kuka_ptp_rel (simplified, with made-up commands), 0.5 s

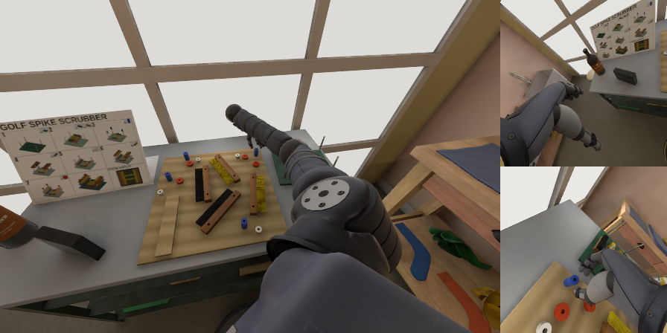R joints 48 51 -30 58 22 -111 111, 495 -627 80, 0 1 -100, -60 -80 -1, 30, tips 15 24 124, 24 70 125, 6 69 125, -10 40 66, -21 39 60. L joints 4 118 36 119 110 -79 43, 401 303 462, 0 0 -100, -100 0 0, 96, tips 15 12 123, 21 -106 124, 4 -106 125, -13 -107 122, -28 -104 102. Torso joints 778. Base. Head -52 44. Camera 101 -65 604, 44 -57 -70, -79 -61 0

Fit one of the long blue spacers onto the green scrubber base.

R: PTP_REL {A1 -0.01, A2 -1.32, A3 -0.48, A4 -3.33, A5 -0.90, A6 2.72, A7 -0.14}
L: PTP_REL {A1 -0.10, A2 0.10, A3 0.02, A4 -0.05, A5 0.02, A6 0.08, A7 0.01}
